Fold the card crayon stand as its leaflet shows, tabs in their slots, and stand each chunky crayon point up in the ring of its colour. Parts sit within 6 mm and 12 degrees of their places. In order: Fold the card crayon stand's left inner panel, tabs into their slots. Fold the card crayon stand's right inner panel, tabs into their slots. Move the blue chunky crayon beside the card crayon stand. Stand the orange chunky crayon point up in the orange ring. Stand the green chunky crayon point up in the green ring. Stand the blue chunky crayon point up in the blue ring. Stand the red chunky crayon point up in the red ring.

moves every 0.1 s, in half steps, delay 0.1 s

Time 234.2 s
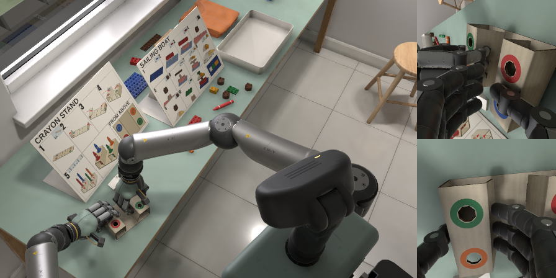C552 R440823427490599491427486433042t500454645i523513647m500513647r477513647e516724427 L425817412556553563464585461007t500513645i523489647m500489647r477489647e418742304

R503502501
R503500501
Ri500504500m500504501r500504501
R500498500m500506501r500506501
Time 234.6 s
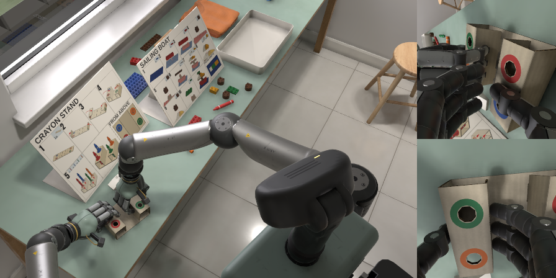C552 R440823427490599491427487433040t500454645i523512647m500512646r477512646e516724428 L425817412556553563464585461007t500513645i523489647m500489647r477489647e418742304

Ri500504499m500506501r500506501
Ri500503499m500505500r500505500
Ri500500499m500501500r500501500
R503500501i500496499m500497499r500497499
